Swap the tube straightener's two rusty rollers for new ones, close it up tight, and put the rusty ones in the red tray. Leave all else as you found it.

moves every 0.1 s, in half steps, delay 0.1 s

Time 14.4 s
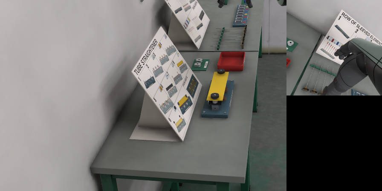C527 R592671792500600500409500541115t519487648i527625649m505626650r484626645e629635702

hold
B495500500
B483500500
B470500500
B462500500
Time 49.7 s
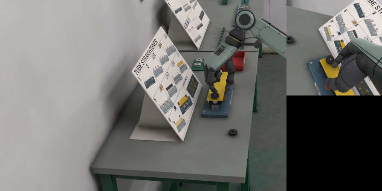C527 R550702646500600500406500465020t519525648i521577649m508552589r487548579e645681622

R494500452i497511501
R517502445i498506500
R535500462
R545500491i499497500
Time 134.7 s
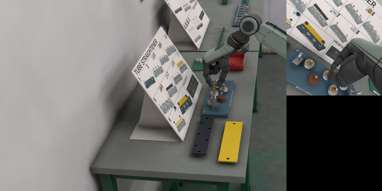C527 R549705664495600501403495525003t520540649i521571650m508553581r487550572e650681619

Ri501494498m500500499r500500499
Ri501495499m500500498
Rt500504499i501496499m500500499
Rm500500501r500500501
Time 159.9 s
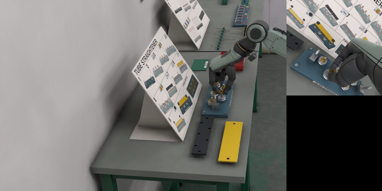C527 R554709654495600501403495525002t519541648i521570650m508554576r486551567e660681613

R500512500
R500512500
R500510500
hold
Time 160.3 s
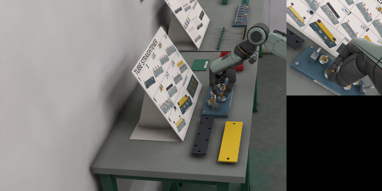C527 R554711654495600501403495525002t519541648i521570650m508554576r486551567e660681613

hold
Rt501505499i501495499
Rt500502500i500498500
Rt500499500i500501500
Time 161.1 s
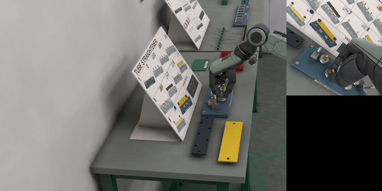C527 R554712654495600501403495525005t519539649i521572650m508554576r486551567e661681613

Rt500496500i499504500
Rt500496500
Ri500501500
R500498500t500499500
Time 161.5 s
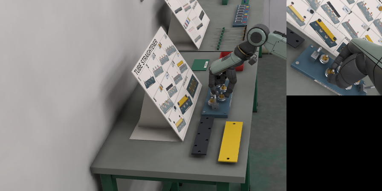C527 R554712654495600501403495525010t519536649i521576650m508554576r486551567e661681613

R500486500t501500500m500500502r500498505
R500472500i500501500m500498508r500499506
R500460500m500499506r500499506
R500450500m500499509r500499507
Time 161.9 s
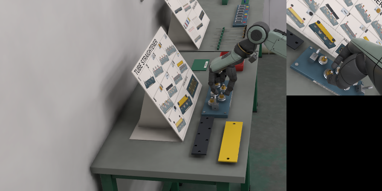C527 R554708654495600501403494525010t519535649i521576650m508553580r486550572e659681614

R498450501
R498458501m499500506r500499505
R500476500
hold
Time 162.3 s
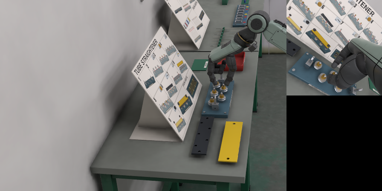C527 R554698654494600501403494525010t520535649i521577650m508552588r486549579e655681616

Rm500500501
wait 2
Rt500496501i500506501m500500504
Rt499483503i501521503m499503522
Rt499466502i504535502m498526548
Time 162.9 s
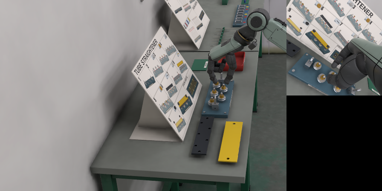C527 R554698654495600501403495525014t520533649i521580651m508552592r486548580e655681616

Rt500459498i508539498m498555554
Rt501468496i507528496m501568536
Ri506514496m502544512
Rm502524500
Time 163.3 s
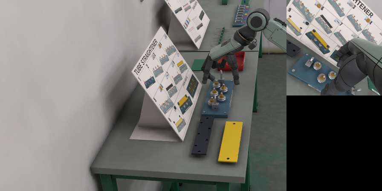C527 R554698654495600501403495525108t519490648i528623650m506612651r486548580e655681616

hold
R499500498t500501500i501496501m501498500
R491500482t500504501i500492501m500491500
R484500463499500498500t500507501i500489501m500487500
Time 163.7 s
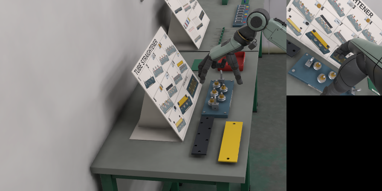C527 R554698654495600501403495525115t520488648i531623649m508622650r486548580e655681616

R472500440t500510501i500489500m500488500
R464500424499500498500t500511500i500490500m500489500
R462504414t500511500i500490500m500489500
R460508410499498498500t500511500i500490500m500489500
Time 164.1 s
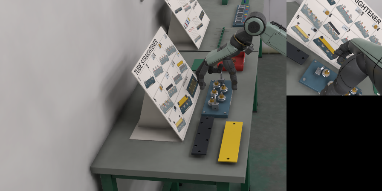C527 R548698639496600501403496525088t520500649i531608650m508606650r486548580e653681616

R461516412499498498500t500511500i500489500m500495500
R462524414499500498500t500511500i500495500m500495500
R462530414t500509500i500495500m500497500
R460530415497500499500t500501500i500498500m500496500r500500499
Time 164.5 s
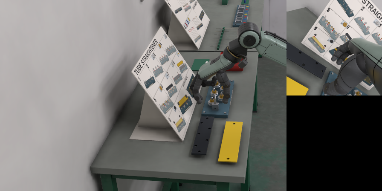C527 R539702619498600502403498525065t520513649i531598650m508598650r486548580e648681616

R462528418t500499500i500499500m500499500r501500500
R464526424497498499500t500501500i500499500m500499500r501500500
R474522439t500503500i500498500m500499500r500500499
R480514456497500499500t500501500i500499500m501500500r499500500
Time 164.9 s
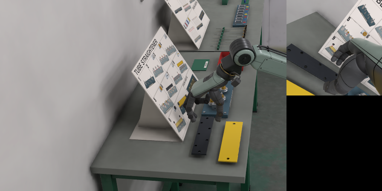C527 R532708602500600501403500525062t520515649i531596650m508595650r487548579e641680613

R491508478t500501500m500499500
Rm500501500r500500501
R500500500
hold
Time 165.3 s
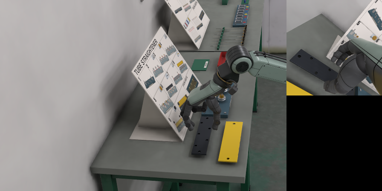C527 R530710597500600500403500525060t520516649i531595650m508595650r486548580e640680613

hold
hold
hold
R501516502
R501532502500498500500
